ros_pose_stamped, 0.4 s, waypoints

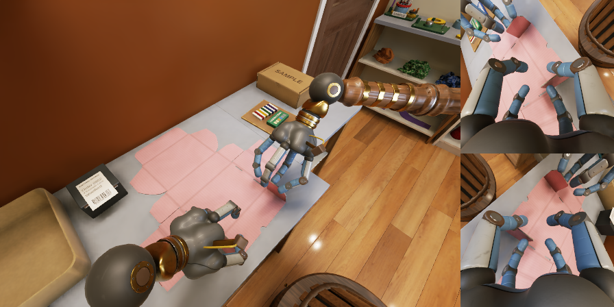R 524 -91 100, 0 68 -74, 100 1 0, 60, tips 0 -40 179, 40 0 179, 0 40 179, -44 0 180. L 522 100 99, 1 -68 -74, -100 -2 0, 60, tips 0 40 179, 39 0 179, 0 -40 179, -44 1 180. Base. Camera 379 229 623, 44 -46 -77, -73 -68 -1
right_pose: {position: {x: 0.5241, y: -0.0910, z: 0.0999}, orientation: {x: -0.655, y: -0.662, z: -0.257, w: 0.257}}
right_gripper: {position: 0.0598}
right_thumb: {thumb_x: 0.0000, thumb_y: -0.0398, thumb_z: 0.1787}
right_index: {index_x: 0.0396, index_y: 0.0000, index_z: 0.1787}
right_middle: {middle_x: 0.0000, middle_y: 0.0395, middle_z: 0.1787}
right_ring: {ring_x: -0.0436, ring_y: -0.0004, ring_z: 0.1802}
left_pose: {position: {x: 0.5220, y: 0.0996, z: 0.0994}, orientation: {x: 0.665, y: -0.654, z: 0.259, w: 0.254}}
left_gripper: {position: 0.0603}
left_thumb: {thumb_x: 0.0000, thumb_y: 0.0401, thumb_z: 0.1788}
left_index: {index_x: 0.0394, index_y: 0.0000, index_z: 0.1789}
left_middle: {middle_x: 0.0000, middle_y: -0.0398, middle_z: 0.1789}
left_ring: {ring_x: -0.0438, ring_y: 0.0005, ring_z: 0.1804}
base: {forward: 0.0000, left: 0.0000, turn_left: 0.000}

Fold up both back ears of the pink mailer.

right_pose: {position: {x: 0.5242, y: -0.1138, z: 0.1309}, orientation: {x: -0.661, y: -0.667, z: -0.243, w: 0.243}}
right_gripper: {position: 0.0594}
right_thumb: {thumb_x: 0.0000, thumb_y: -0.0393, thumb_z: 0.1788}
right_index: {index_x: 0.0402, index_y: 0.0000, index_z: 0.1783}
right_middle: {middle_x: 0.0000, middle_y: 0.0402, middle_z: 0.1783}
right_ring: {ring_x: -0.0396, ring_y: -0.0003, ring_z: 0.1789}
left_pose: {position: {x: 0.5213, y: 0.1226, z: 0.1312}, orientation: {x: 0.667, y: -0.662, z: 0.243, w: 0.241}}
left_gripper: {position: 0.0608}
left_thumb: {thumb_x: 0.0000, thumb_y: 0.0400, thumb_z: 0.1788}
left_index: {index_x: 0.0396, index_y: 0.0000, index_z: 0.1794}
left_middle: {middle_x: 0.0000, middle_y: -0.0400, middle_z: 0.1794}
left_ring: {ring_x: -0.0398, ring_y: 0.0005, ring_z: 0.1784}
base: {forward: 0.0000, left: -0.0003, turn_left: 0.000}
